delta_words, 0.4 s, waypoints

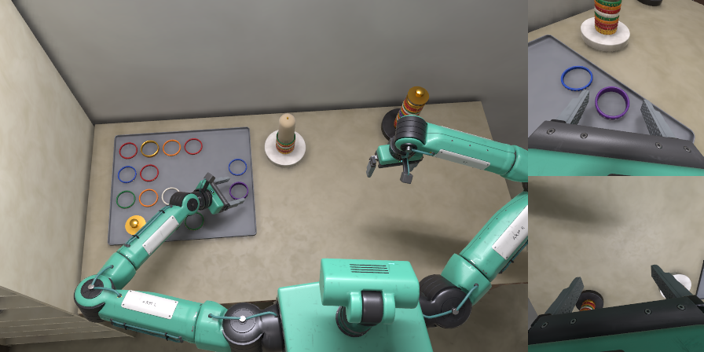R 358 1210 566, 0 100 0, -99 0 -15, 110. L -107 1464 608, 68 58 45, 56 0 -83, 84. Base. Camera 2281, 0 91 41, 100 0 0

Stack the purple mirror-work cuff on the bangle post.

R right 0 L right 16 down 35 away 14 B500500500
